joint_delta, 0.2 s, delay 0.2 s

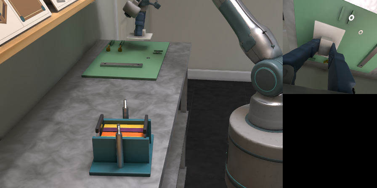R joints 23 41 58 4 76 -41, 678 -261 95, 11 3 -99, -28 96 0, 29. Torso joints 16. Base. Camera -118 1296 574, 41 -81 -41, -90 -44 -2

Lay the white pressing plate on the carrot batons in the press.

R437389664484445559471
